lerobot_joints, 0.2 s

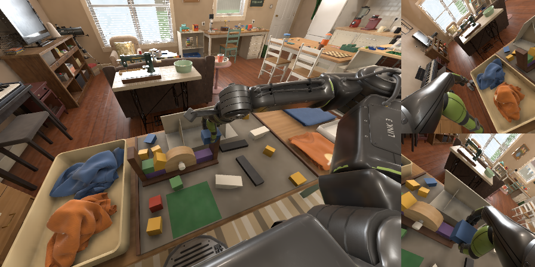R joints 112 55 -103 132 66 -80 83, 422 -182 1023, -1 0 -100, 100 -6 -1, 40, tips 15 18 124, 23 73 125, 7 72 126, -10 42 56, -22 41 51. L joints -13 85 70 120 97 -109 27, 296 415 1195, 0 0 -100, -100 0 0, 96, tips 15 12 123, 23 -106 124, 6 -106 125, -10 -40 66, -21 -39 60. Torso joints 407. Base. Head -20 45. Camera 98 -27 1384, 66 -24 -71, -34 -94 0
{"right_j1.pos": 111.5, "right_j2.pos": 55.2, "right_j3.pos": -103.2, "right_j4.pos": 132.4, "right_j5.pos": 65.8, "right_j6.pos": -79.6, "right_j7.pos": 83.2, "right_grip.pos": 41, "right_thumb_x.pos": 15.1, "right_thumb_y.pos": 17.7, "right_thumb_z.pos": 124.4, "right_index_x.pos": 23.4, "right_index_y.pos": 72.6, "right_index_z.pos": 125.1, "right_middle_x.pos": 6.6, "right_middle_y.pos": 72.4, "right_middle_z.pos": 125.5, "right_ring_x.pos": -10.0, "right_ring_y.pos": 41.9, "right_ring_z.pos": 56.2, "right_little_x.pos": -21.8, "right_little_y.pos": 41.2, "right_little_z.pos": 51.1, "left_j1.pos": -12.8, "left_j2.pos": 84.9, "left_j3.pos": 69.7, "left_j4.pos": 120.2, "left_j5.pos": 97.3, "left_j6.pos": -108.7, "left_j7.pos": 26.9, "left_grip.pos": 100, "left_thumb_x.pos": 15.1, "left_thumb_y.pos": 12.3, "left_thumb_z.pos": 123.0, "left_index_x.pos": 23.3, "left_index_y.pos": -105.5, "left_index_z.pos": 124.3, "left_middle_x.pos": 6.2, "left_middle_y.pos": -106.2, "left_middle_z.pos": 125.3, "left_ring_x.pos": -9.7, "left_ring_y.pos": -40.1, "left_ring_z.pos": 66.2, "left_little_x.pos": -21.1, "left_little_y.pos": -38.9, "left_little_z.pos": 60.0, "t1.pos": 407.0, "forward.pos": 0.0, "left.pos": 0.0, "turn_left.pos": 0.0, "pan.pos": -20.0, "tilt.pos": 45.0}

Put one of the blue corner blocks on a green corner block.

{"right_j1.pos": 109.4, "right_j2.pos": 43.9, "right_j3.pos": -103.2, "right_j4.pos": 128.2, "right_j5.pos": 64.3, "right_j6.pos": -79.0, "right_j7.pos": 89.1, "right_grip.pos": 26, "right_thumb_x.pos": 16.2, "right_thumb_y.pos": 36.2, "right_thumb_z.pos": 120.9, "right_index_x.pos": 22.5, "right_index_y.pos": 64.3, "right_index_z.pos": 123.3, "right_middle_x.pos": 6.0, "right_middle_y.pos": 63.1, "right_middle_z.pos": 123.1, "right_ring_x.pos": -10.4, "right_ring_y.pos": 41.4, "right_ring_z.pos": 56.8, "right_little_x.pos": -21.2, "right_little_y.pos": 40.8, "right_little_z.pos": 51.3, "left_j1.pos": -12.8, "left_j2.pos": 85.0, "left_j3.pos": 69.7, "left_j4.pos": 120.1, "left_j5.pos": 97.4, "left_j6.pos": -108.7, "left_j7.pos": 26.9, "left_grip.pos": 100, "left_thumb_x.pos": 15.0, "left_thumb_y.pos": 12.0, "left_thumb_z.pos": 123.1, "left_index_x.pos": 22.6, "left_index_y.pos": -105.7, "left_index_z.pos": 124.2, "left_middle_x.pos": 6.2, "left_middle_y.pos": -106.2, "left_middle_z.pos": 125.3, "left_ring_x.pos": -9.8, "left_ring_y.pos": -40.4, "left_ring_z.pos": 66.2, "left_little_x.pos": -20.9, "left_little_y.pos": -38.9, "left_little_z.pos": 60.0, "t1.pos": 406.8, "forward.pos": 0.0, "left.pos": 0.1, "turn_left.pos": 0.0, "pan.pos": -19.9, "tilt.pos": 45.0}
